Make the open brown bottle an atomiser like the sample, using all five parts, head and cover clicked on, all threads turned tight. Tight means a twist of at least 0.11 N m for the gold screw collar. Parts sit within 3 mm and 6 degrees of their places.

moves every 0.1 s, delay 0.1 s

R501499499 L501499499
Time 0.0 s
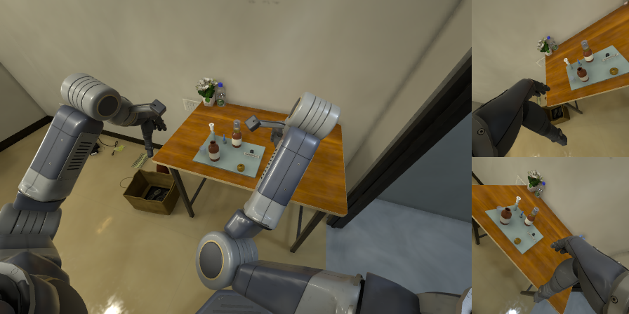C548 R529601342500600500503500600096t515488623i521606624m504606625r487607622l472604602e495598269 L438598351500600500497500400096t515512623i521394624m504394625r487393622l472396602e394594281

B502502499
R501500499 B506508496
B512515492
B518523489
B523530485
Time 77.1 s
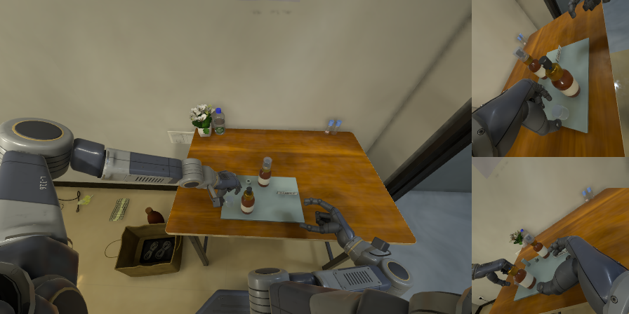C548 R556643312411526537539500592070t515504625i524589625m506589625r490541566l479539560e517625258 L493657337500600500416500445029t515483625i515423625m506456575r490460566l478461560e409562304

L500511499
L500507499t500495500i500504500
L500505499t500494500i500505500
L500503499t500494500i500505500
L500501499t500495500i500505500
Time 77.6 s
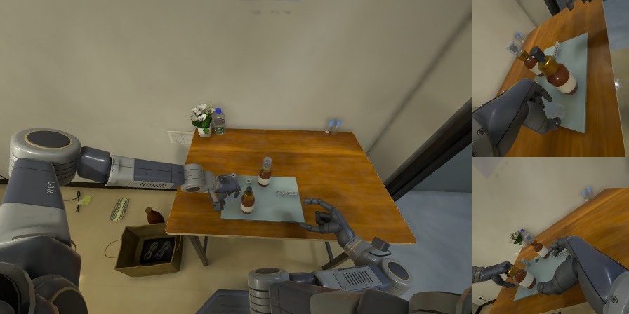C548 R556643312411526537539500592070t515504625i524589625m506589625r490541566l479539560e517625258 L493663337500600500416500445022t516479625i515427625m506456575r490460566l478461560e409567304

Lt499495500i499505500
Lt499495500i499505500
Lt500498499i500502499
Lt501494498i501506498m500500498r500500499l501500499
Lt501490497i501510497m500500497r500500497l501500497
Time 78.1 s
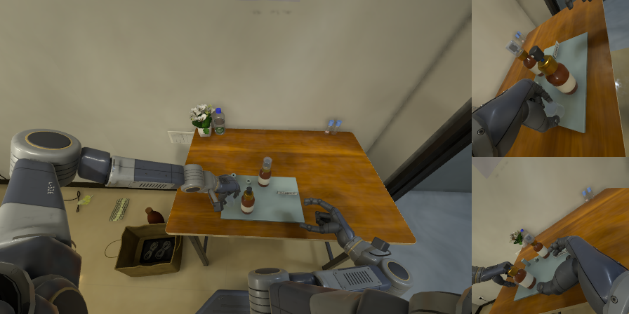C548 R556643312411526537539500592070t515504625i524589625m506589625r490541566l479539560e517625258 L493663337500600500416500445017t515475625i515430625m506456574r490460566l478461560e409568304

L500499499m500500497
L500494499m500500497r500500497l501500497
L500488499m500500497r500500497e502486502
L501477499i502509499m500500497r500500497l501500498
L502467498m500500497r500500497l500500498
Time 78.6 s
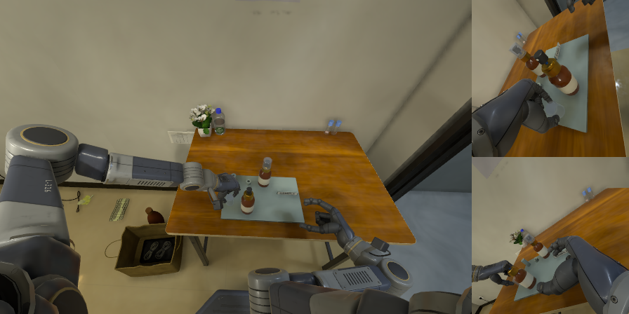C548 R556643312411526537539500592070t515504625i524589625m506589625r490541566l479539560e517625257 L493659337500600500416500445015t515474624i515431625m506456569r490460561l479461556e409565304

L502459498
L503453497m500500497r500499497l500500498e501458495
L505452497e502458493
L509453496m500500497l500499498e501467492
L516456494e506474495
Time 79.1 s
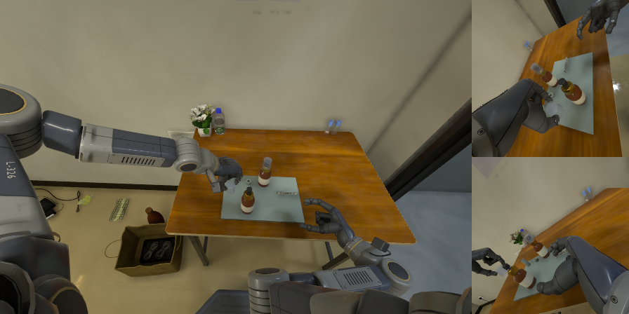C548 R556643312411526537539500592070t515504625i524589625m506589625r490541566l479539560e517625258 L495635336500600501416500445015t515474624i516431625m506456565r490459558l479461553e409545302

L523463492m500499498r499499499l500499499e509486500
R500500499 L529480490e513502508
L531497490e519506513
L523506493t501491498r500498499l500499499
L511508495
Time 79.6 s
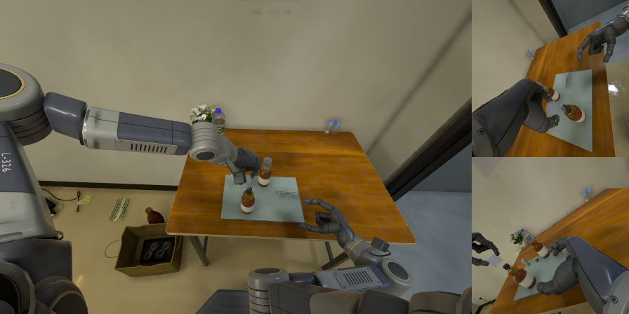C548 R555643312411526537539500592070t515504625i524589625m506589625r490541566l479539560e517625258 L508623332500600500416500445016t515474624i516431625m506455563r490458557l478459551e415539303

L504505497
hold
hold
hold
L498504500501500499500
